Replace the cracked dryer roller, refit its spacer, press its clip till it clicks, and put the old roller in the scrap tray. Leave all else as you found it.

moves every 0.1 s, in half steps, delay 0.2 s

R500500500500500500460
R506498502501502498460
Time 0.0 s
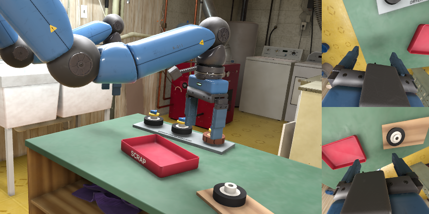C514 R527561435500600500550500413094e458519398 L456561530500600500550500413094e392526489

R512496508501504496460
R525492514502510491500
R540486521506514487462
R553482527507518482500
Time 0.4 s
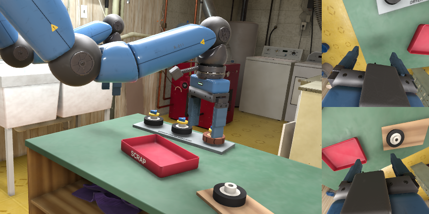C514 R529561436502600501548499412079e458519398 L456561530500600500550500413094e392526489

R562482532507522480500
R568480534507524480500
R567478533508524478500
R561480530507522480500
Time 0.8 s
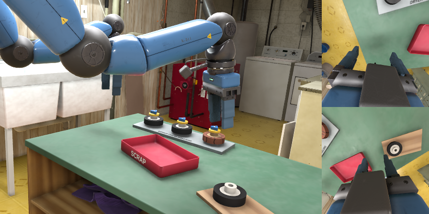C514 R541557442516599504534499406048e462515401 L456561530500600500550500413094e392526489

R552484528506520481500
R540492521504516485500
R524502512503510490500
R512506505502504494500
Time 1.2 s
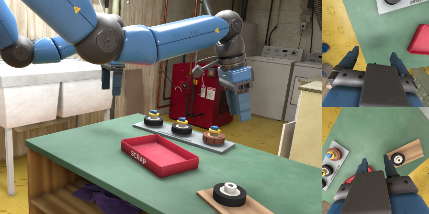C514 R554554449530595505518499402048e467509405 L456561530500600500550500413094e392526489

hold
hold
hold
hold
R500500500
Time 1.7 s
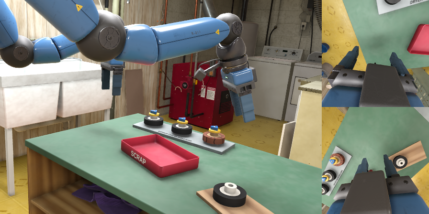C514 R556554450534594505515500401048e468507406 L456561530500600500550500413094e392526489

R500510500e500512500 L500510500e500512500
R500526500e500528500 L498526499e500528500
R498542499e498540499 L498542499e498540499
R500550500e498542499 L500550500e498542499
R500550500e500542500 L500548500e498542499
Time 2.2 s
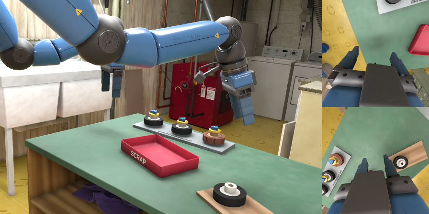C514 R556557450534594505515500401048e468510406 L456564530500600500550500413094e392529489

R500542500e500542500 L500542500e500542500
R500536500e500542500 L500538500e502542501
R500528500e500542500 L500528500e503540503
L500512500
